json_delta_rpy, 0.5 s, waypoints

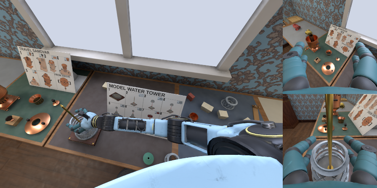R 461 237 154, 48 82 -31, 86 -51 0, 62, tips 19 -39 131, 19 39 131, -19 47 131, -19 -48 131. L 470 501 508, 91 16 -38, 17 -98 0, 112, tips 19 66 131, 19 -66 131, -19 -66 131, -19 66 131. Base. Head -18 54. Camera 122 -20 722, 56 -18 -81, -31 -95 0

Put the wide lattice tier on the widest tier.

{"right": {"position": {"x": -0.1, "y": -1.0, "z": -18.2}, "rotation": {"roll": 0.2, "pitch": -0.5, "yaw": 0.0}, "thumb": {"thumb_x": 0.0, "thumb_y": 0.1, "thumb_z": -0.2}, "index": {"index_x": 0.0, "index_y": 0.3, "index_z": 0.0}, "middle": {"middle_x": 0.0, "middle_y": -47.8, "middle_z": -11.0}, "ring": {"ring_x": 0.0, "ring_y": 49.0, "ring_z": -11.2}}, "left": {"position": {"x": 0.0, "y": -0.2, "z": 0.1}, "rotation": {"roll": 0.1, "pitch": 0.0, "yaw": 0.0}, "index": {"index_x": 0.0, "index_y": -0.2, "index_z": -0.1}, "middle": {"middle_x": 0.0, "middle_y": -0.2, "middle_z": -0.1}, "ring": {"ring_x": 0.0, "ring_y": 0.1, "ring_z": 0.0}}, "base": {"forward": 0.1, "left": -0.1, "turn_left": 0.0}, "head": {"pan": 0.0, "tilt": -0.1}}
